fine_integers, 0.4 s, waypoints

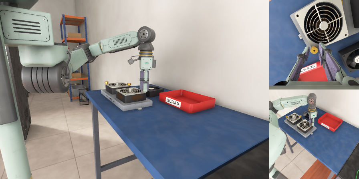R 628 -64 91, -1 0 -100, 65 76 0, 29. Base. Camera 95 -542 255, 68 70 -24, 72 -69 1
62780,-6378,9113,-10831,-29410,30,2926,0,0,0

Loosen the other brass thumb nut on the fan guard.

62793,-6386,8976,-8624,-30131,41,1331,19,-29,0
